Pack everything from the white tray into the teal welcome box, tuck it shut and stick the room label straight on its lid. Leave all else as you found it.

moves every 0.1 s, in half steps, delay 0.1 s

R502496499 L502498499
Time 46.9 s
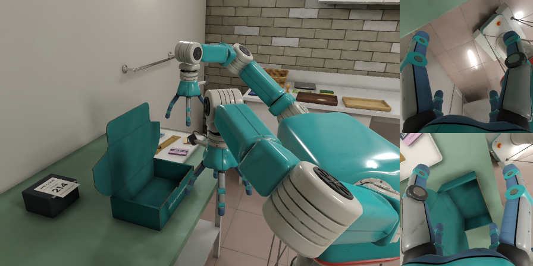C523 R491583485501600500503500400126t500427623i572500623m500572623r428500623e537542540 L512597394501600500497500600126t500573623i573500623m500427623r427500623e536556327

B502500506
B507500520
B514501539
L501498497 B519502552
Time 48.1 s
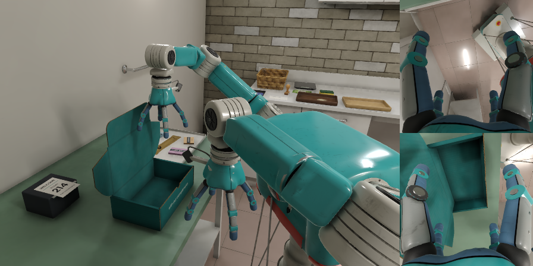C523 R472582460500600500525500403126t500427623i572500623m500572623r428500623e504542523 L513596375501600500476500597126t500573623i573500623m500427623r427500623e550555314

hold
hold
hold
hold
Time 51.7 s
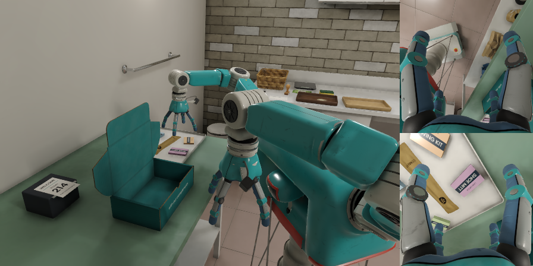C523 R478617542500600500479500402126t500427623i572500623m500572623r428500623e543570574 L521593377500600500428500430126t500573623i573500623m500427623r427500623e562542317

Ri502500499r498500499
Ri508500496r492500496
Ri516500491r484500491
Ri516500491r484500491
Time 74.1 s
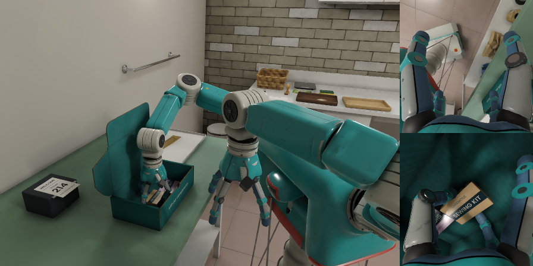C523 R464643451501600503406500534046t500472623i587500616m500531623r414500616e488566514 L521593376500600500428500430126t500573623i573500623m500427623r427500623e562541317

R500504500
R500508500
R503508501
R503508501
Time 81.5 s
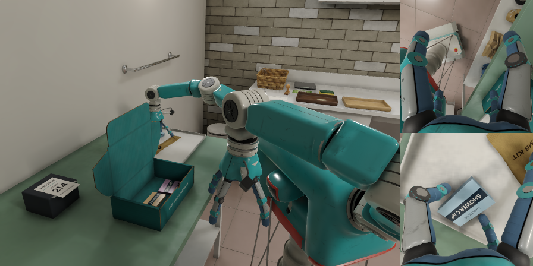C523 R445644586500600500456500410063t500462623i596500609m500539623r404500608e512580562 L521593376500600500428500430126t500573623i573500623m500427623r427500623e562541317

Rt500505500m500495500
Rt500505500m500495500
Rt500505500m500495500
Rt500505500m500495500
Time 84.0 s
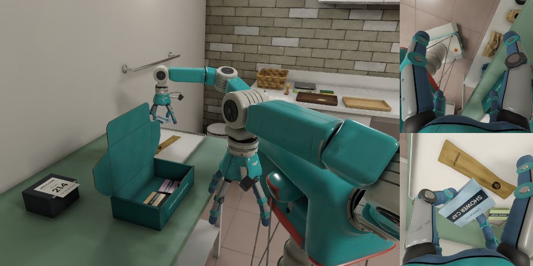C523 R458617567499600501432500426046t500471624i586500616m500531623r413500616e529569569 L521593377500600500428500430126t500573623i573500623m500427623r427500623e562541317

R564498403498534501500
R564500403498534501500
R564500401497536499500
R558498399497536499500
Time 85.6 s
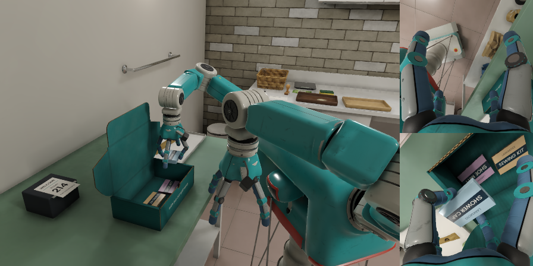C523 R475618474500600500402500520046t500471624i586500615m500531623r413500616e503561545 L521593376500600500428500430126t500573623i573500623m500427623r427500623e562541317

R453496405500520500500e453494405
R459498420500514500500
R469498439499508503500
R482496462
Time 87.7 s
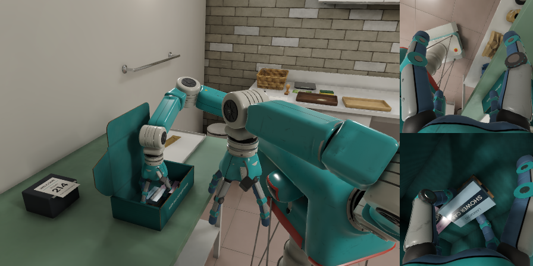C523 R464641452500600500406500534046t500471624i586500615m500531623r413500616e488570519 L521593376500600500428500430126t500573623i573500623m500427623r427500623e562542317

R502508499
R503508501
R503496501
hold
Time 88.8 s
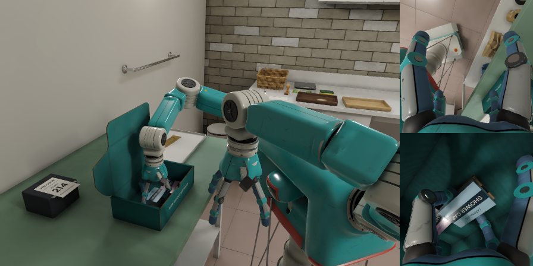C523 R464643452500600500406500534046t500471624i586500615m500531623r413500616e487571519 L521593376500600500428500430126t500573623i573500623m500427623r427500623e562542317

R502490499t500498500m500502500
R503466501t500497500m500503500
R503436501499500498500t500496500m500504500
R503410501t500489500i505500497m500509500r496500497
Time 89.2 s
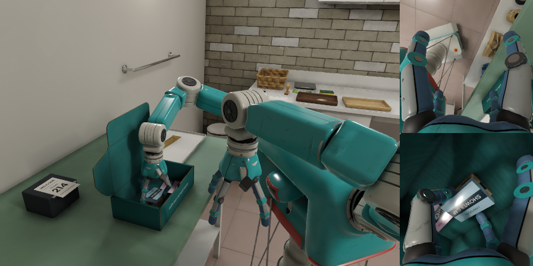C523 R464637452500600500406500534051t500469624i586500615m500533623r413500616e488570519 L521593376500600500428500430126t500573623i573500623m500427623r427500623e562542317

R503398503i507500495m500507500r493500495
R512418519t500494499i508500495r493500494
R525446540500498500500r494500495e524472538
R541474565500496500500i504500497e532482565
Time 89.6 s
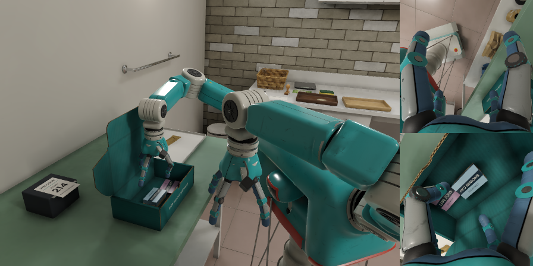C523 R467618456500600500406500534068t500459623i595500610m500540623r407500611e493561524 L521593376500600500428500430126t500573623i573500623m500427623r427500623e562542317

R555490583500494500500e543490586
R562496594500492500500
R561498598502490499500r499500499
R557498600502490499500
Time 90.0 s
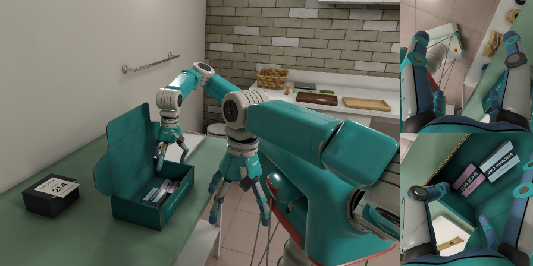C523 R477617473500600499404500529068t500459623i596500609m500541623r404500609e500560539 L521593376500600500428500430126t500573623i573500623m500427623r427500623e562542317

R550498603500490500500
R535498609500488500500
R516498614502488499500
R494498613502488499500
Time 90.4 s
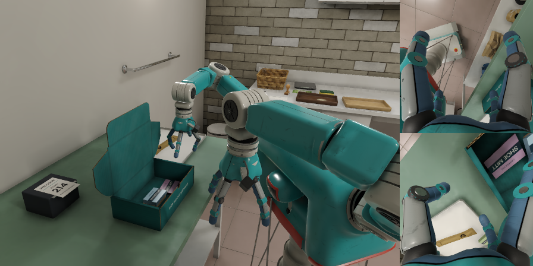C523 R486617497499600499402500520068t500459623i596500609m500541623r404500608e517563560 L521593376500600500428500430126t500573623i573500623m500427623r427500623e562542317

R476498611502488499500
R459498607502488499500
R449496603502486499500
R443496600500486500500
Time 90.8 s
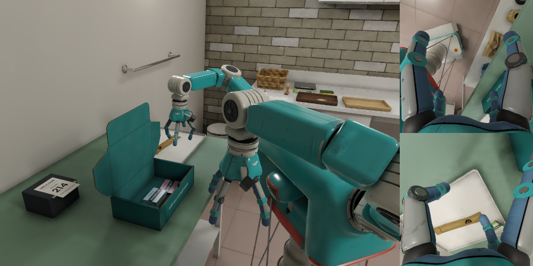C523 R477617524500600500400500510068t500459623i596500609m500541623r404500608e533568570 L521593376500600500428500430126t500573623i573500623m500427623r427500623e562542317

R443498599500488500500
R433500590502488499500
R418498574503488501500
R402498546501488502500e435494466
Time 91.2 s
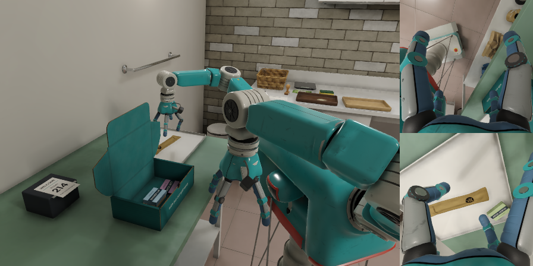C523 R464618541501600500400501502068t500459623i596500609m500541623r404500608e532568570 L521593377500600500428500430126t500573623i573500623m500427623r427500623e562542317

R392498522501490502500
R388494500501490502500
R393498487502492499500
R411498482501494502500
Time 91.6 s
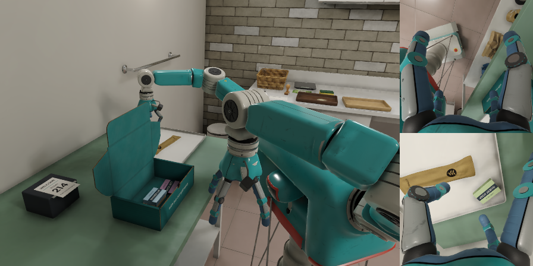C523 R440618545501600499400501494068t500459623i596500609m500541623r404500608e514568560 L521593376500600500428500430126t500573623i573500623m500427623r427500623e562542317

R438498484501496502500
R469496493
hold
hold
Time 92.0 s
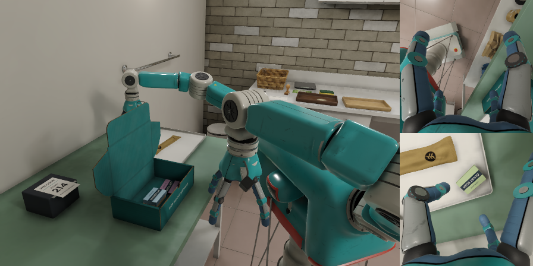C523 R429618543501600500400501492068t500459623i596500609m500541623r404500608e501571547 L521593376500600500428500430126t500573623i573500623m500427623r427500623e562542317

R502496499
hold
hold
R500520494t500502500m500497500r501500501
R498546490t500504500i498500502m500494499r504500503
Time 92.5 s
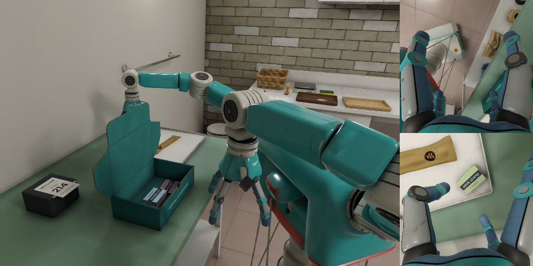C523 R429618542501600500400501492068t500459623i596500609m500541623r404500608e501571547 L521593376500600500428500430126t500573623i573500623m500427623r427500623e562542317

R497566488500502500500t500502500i500500499m500497500r501500500
R497570488t500504499i498500501m500494499r503500502e494520502
R499564492t500499500i502500498m500502500r497500498
R501554497t500499500r499500499
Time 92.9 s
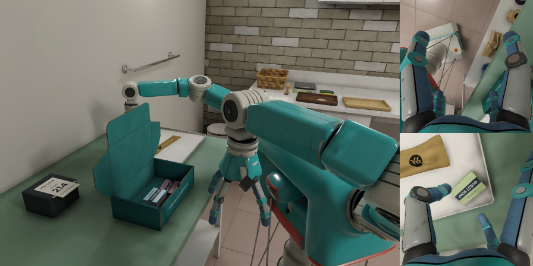C523 R428631540501600500400501493061t500462623i594500611m500536623r406500610e500575548 L521593376500600500428500430126t500573623i573500623m500427623r427500623e562542317

R502548499i503500497r498500499
R502538499i503500497
R502518499i503500497
Ri502500498
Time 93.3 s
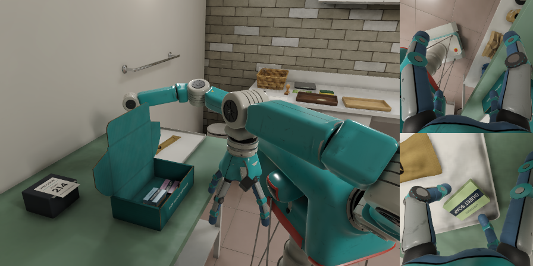C523 R428642539501600500400501493063t500462623i593500611m500538623r404500608e499579548 L521593376500600500428500430126t500573623i573500623m500427623r427500623e562542317

R501496502
hold
R503498501i502500498
R502502499i502500498
R502506499i502500498
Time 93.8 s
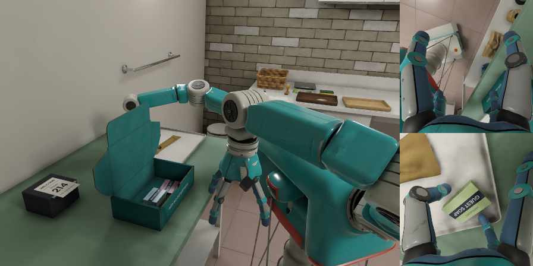C523 R428643539500600500400500493064t500462623i592500612m500538623r404500609e499580548 L521593376500600500428500430126t500573623i573500623m500427623r427500623e562542317

R500508500i502500498
R501508502
R503496501
Rm500501501
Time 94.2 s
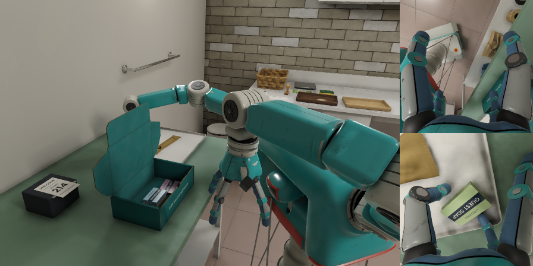C523 R428645539500600500400500493063t500462623i590500614m500538622r404500609e499580548 L521593376500600500428500430126t500573623i573500623m500427623r427500623e562541317

hold
hold
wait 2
Rt500504500i506500495m500496500
Rm500495500
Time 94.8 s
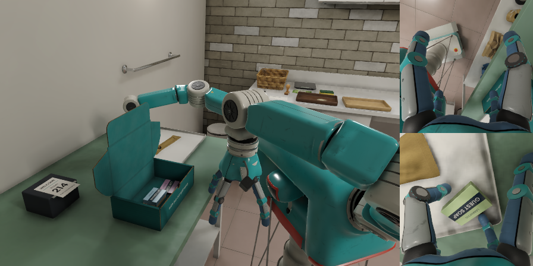C523 R428644539500600500400500493064t500461623i590500614m500539623r404500609e499580549 L521593376500600500428500430126t500573623i573500623m500427623r427500623e562542317

Rt500504500
Rt500504500i503500497m500495500
Rt500504500m500495500
Rt500504500m500495500
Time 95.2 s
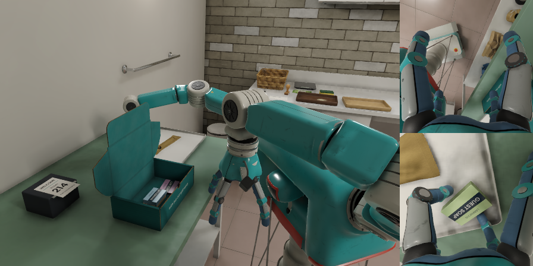C523 R428644539500600500400500493055t500466623i595500609m500535623r404500609e499580549 L521593376500600500428500430126t500573623i573500623m500427623r427500623e562542317

Rt500504500m500495500
Rt500504500m500495500
Rt500504500m500495500
Rt500504500m500495500
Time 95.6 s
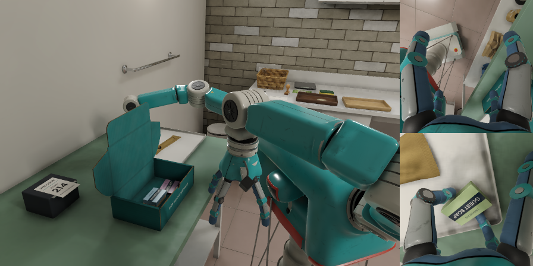C523 R428644539500600500400500493044t500472623i593500611m500529624r404500609e499580549 L521593376500600500428500430126t500573623i573500623m500427623r427500623e562542317

Rt500502500m500496499
Rt500502499i501500499m500495498r502500502
Rt500504499i499500500m500493498r504500503
Ri499500501r504500503
Rr503500503
Ri501500500r505500504
hold
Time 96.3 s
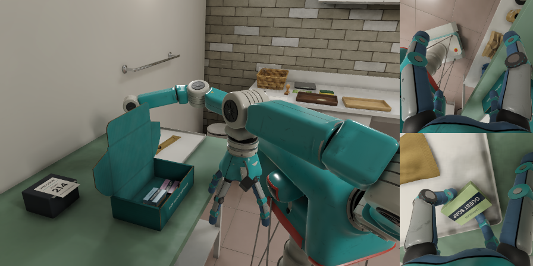C523 R428644539500600500400500493043t500472623i591500613m500528623r408500612e499580549 L521593376500600500428500430126t500573623i573500623m500427623r427500623e562542317

R503492501r503500502
R502466499i498500501
R502432499501502502500i497500502
R507402501501504502500i496500502r502500501
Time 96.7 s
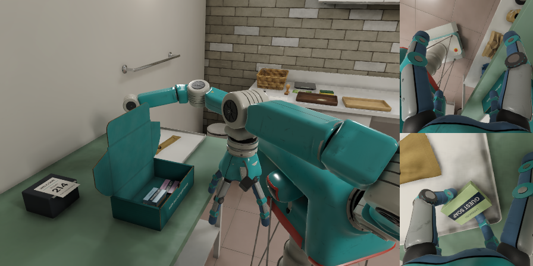C523 R428642539501600500400501493043t500472623i590500613m500528623r412500615e500579549 L521593377500600500428500430126t500573623i573500623m500427623r427500623e562542317

R519392505500506500500
R546410512500508500500
R573438516500508500500
R597466521500508500500e590474567
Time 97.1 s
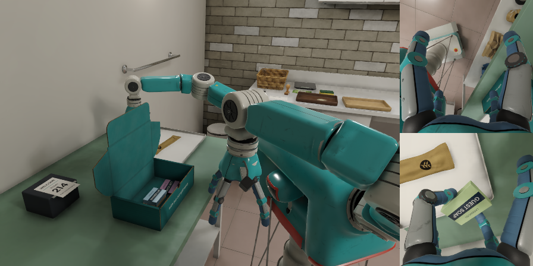C523 R433622541500600500400500497043t500472623i586500616m500528623r414500616e505571552 L521593376500600500428500430126t500573623i573500623m500427623r427500623e562541317

R613488519500510500500
R618498498498510501500
R612498472497510499500
R599496441499512498500
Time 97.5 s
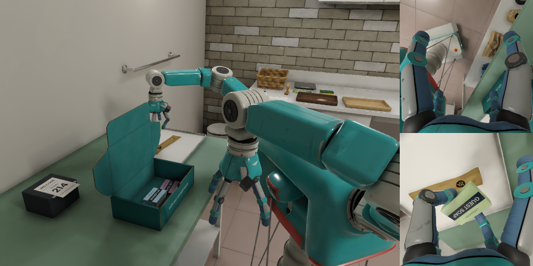C523 R459618543499600500400499505043t500472623i586500615m500528623r414500616e530568569 L521593377500600500428500430126t500573623i573500623m500427623r427500623e562542317

R582498415499512498500
R570498401499510498500
R561498395499510498500
R555498390499512498500
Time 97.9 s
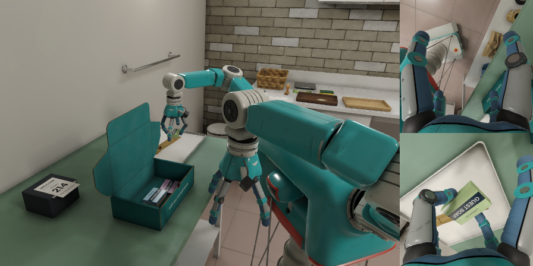C523 R477618525500600500401499514043t500472623i586500615m500528623r414500616e533567570 L521593376500600500428500430126t500573623i573500623m500427623r427500623e562542317

R548498388498512501500
R532498386498512501500e439478462
R512496385499512498500
R490496383499510498500
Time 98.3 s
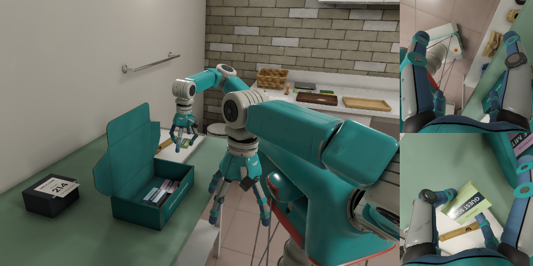C523 R486618500499600501403499523043t500472623i586500615m500528623r414500616e519563561 L521593377500600500428499430126t500573623i573500623m500427623r427500623e562541317

R470498387498510501500
R452498392498510501500
R441496397498510501500
R438498400498508501500e438494400
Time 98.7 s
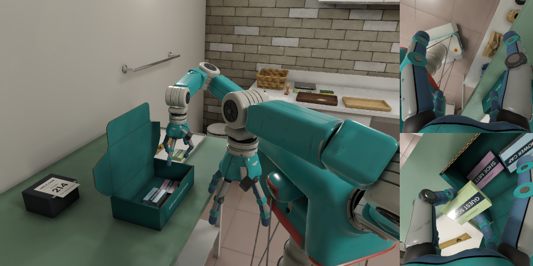C523 R478618475500600501405500530043t500472623i586500615m500528623r414500616e500561541 L521593376500600500428500430126t500573623i573500623m500427623r427500623e562541317

R440498405500506500500
R452496422
R464496443499502503500
R482496473
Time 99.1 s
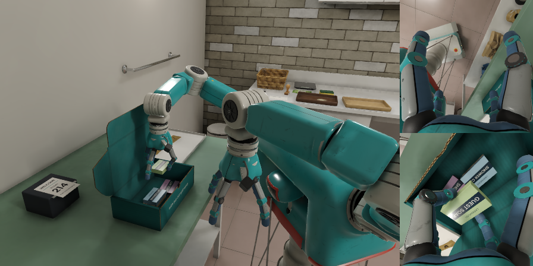C523 R467618456501600501406500534043t500472623i586500615m500528623r414500616e492561522 L521593376500600500428500430126t500573623i573500623m500427623r427500623e562542317

R497496493
hold
hold
R503524501
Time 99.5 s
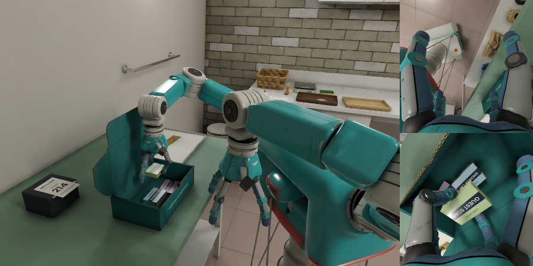C523 R465618453500600500406500534043t500472623i586500615m500528623r414500616e491561521 L521593376500600500428500430126t500573623i573500623m500427623r427500623e562542317

R503552501
R501566502
R501564502
R503556501e492520497
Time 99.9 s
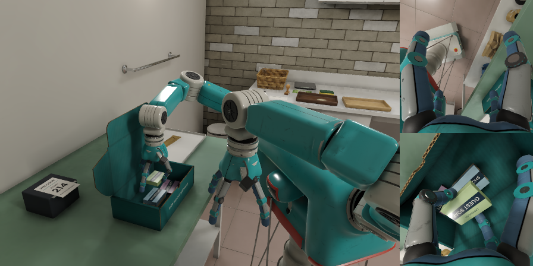C523 R465628454500600500406500535043t500472623i586500615m500528623r414500616e490566522 L521593376500600500428500430126t500573623i573500623m500427623r427500623e562542317

R502546499
R502524499
hold
hold
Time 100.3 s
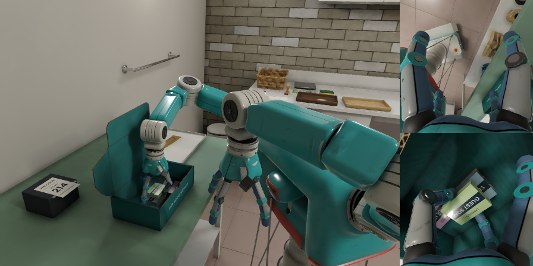C523 R465638453500600500406500534043t500472623i586500615m500528623r414500616e488570521 L521593376500600500428500430126t500573623i573500623m500427623r427500623e562542317

hold
hold
R502502499
R502506499
R503508501
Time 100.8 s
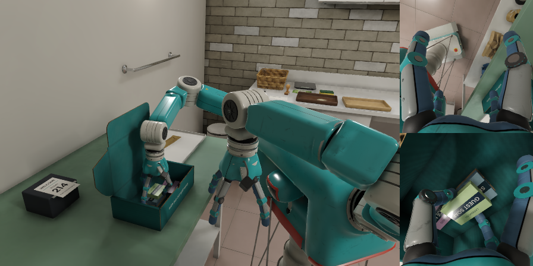C523 R465639453500600500406500534043t500472623i586500615m500528623r414500616e488570521 L521593376500600500428500430126t500573623i573500623m500427623r427500623e562542317

R501508502
R501494502
hold
R502496499
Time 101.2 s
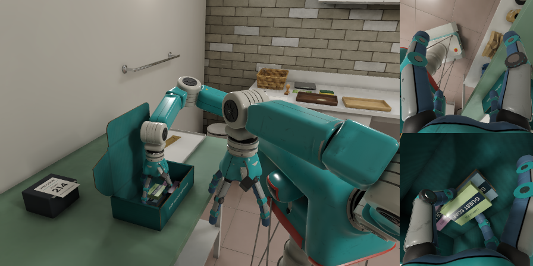C523 R465639454499600500406500534043t500472623i586500615m500528623r414500616e488570521 L521593376500600500428500430126t500573623i573500623m500427623r427500623e562542317

hold
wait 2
R501496502t500502499m500497499
R501494502t500501500m500499500
Rt500498500m500502500
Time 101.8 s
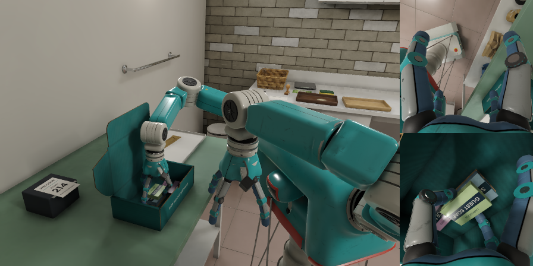C523 R465639453500600500406500534043t500472623i586500615m500528623r414500616e488570521 L521593376500600500428500430126t500573623i573500623m500427623r427500623e562542317

R502490499t500497500m500503500
R502462499t500496500m500504500
R503432501499500498500t500492500i503500498m500508500r497500498
R504412505t500486500i505500497m500515500r494500496
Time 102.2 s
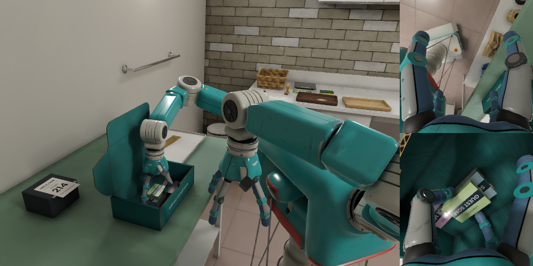C523 R465636453500600500406500534049t500469624i586500615m500531623r414500616e489569521 L521593376500600500428500430126t500573623i573500623m500427623r427500623e562542317

R509410511t500486500i508500495m500514500r492500494
R522436534500504500500i507500495r493500495
R538468558500510500500r495500496e532478558
R552486580500514500500i502500498e545482579
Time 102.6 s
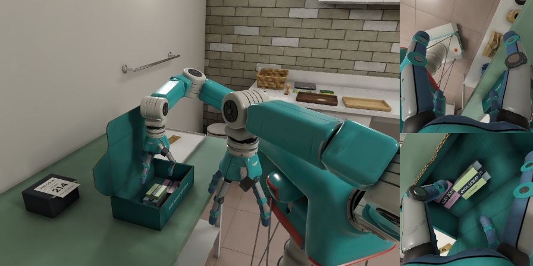C523 R468618459500600500407500536078t500454624i595500610m500545623r406500610e495561530 L521593376500600500428500430126t500573623i573500623m500427623r427500623e562542317

R562494596500520500500i503500497r499500499
R565498603502524499500i503500497r499500499
R564498606502526499500
R557498609500528500500i502500498r498500498
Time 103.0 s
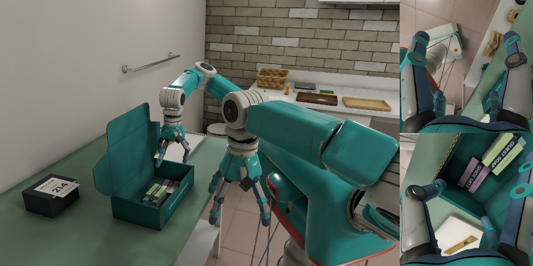C523 R479617477500600500413500549080t500453624i594500611m500546623r405500610e504560546 L521593376500600500428500430126t500573623i573500623m500427623r427500623e562542317

R547498611499528498500
R532498617501530497500i502500498
R519498617502532499500
R505498621502532499500i502500498
